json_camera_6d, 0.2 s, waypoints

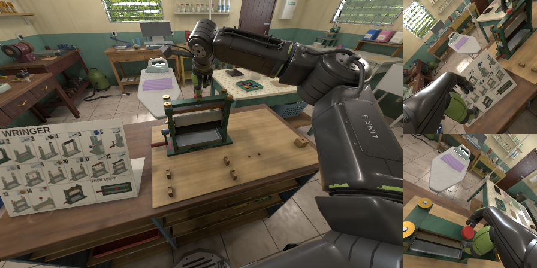R -13 -157 542, 0 75 67, -4 -67 75, 40, tips 15 20 125, 24 75 125, 6 75 125, -10 40 66, -22 40 59. L -407 42 233, 0 74 67, 1 67 -74, 40, tips 14 -20 124, 24 -74 126, 7 -75 125, -10 -40 66, -22 -40 59. Base. Head -16 42. Camera 527, 0 -74 -67
{"right": {"position": [-0.013, -0.157, 0.542], "rotation": [-0.999, 0.025, -0.032, -0.041, -0.665, 0.745], "gripper": 0.040, "thumb": [0.015, 0.020, 0.125], "index": [0.024, 0.075, 0.125], "middle": [0.006, 0.075, 0.125], "ring": [-0.010, 0.040, 0.066], "little": [-0.022, 0.040, 0.059]}, "left": {"position": [-0.407, 0.042, 0.233], "rotation": [1.000, -0.013, 0.008, 0.015, 0.668, -0.744], "gripper": 0.040, "thumb": [0.014, -0.020, 0.124], "index": [0.024, -0.074, 0.126], "middle": [0.007, -0.075, 0.125], "ring": [-0.010, -0.040, 0.066], "little": [-0.022, -0.040, 0.059]}, "base": [0.000, 0.000, 0.000], "head": [-0.274, 0.733]}

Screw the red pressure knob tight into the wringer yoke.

{"right": {"position": [-0.011, -0.170, 0.526], "rotation": [-0.999, 0.025, -0.032, -0.041, -0.665, 0.745], "gripper": 0.048, "thumb": [0.015, 0.016, 0.125], "index": [0.024, 0.079, 0.125], "middle": [0.006, 0.079, 0.125], "ring": [-0.010, 0.040, 0.066], "little": [-0.022, 0.040, 0.059]}, "left": {"position": [-0.407, 0.042, 0.233], "rotation": [1.000, -0.012, 0.009, 0.015, 0.668, -0.744], "gripper": 0.040, "thumb": [0.015, -0.019, 0.124], "index": [0.024, -0.074, 0.126], "middle": [0.007, -0.075, 0.125], "ring": [-0.010, -0.040, 0.065], "little": [-0.021, -0.040, 0.059]}, "base": [0.000, 0.000, -0.001], "head": [-0.274, 0.733]}
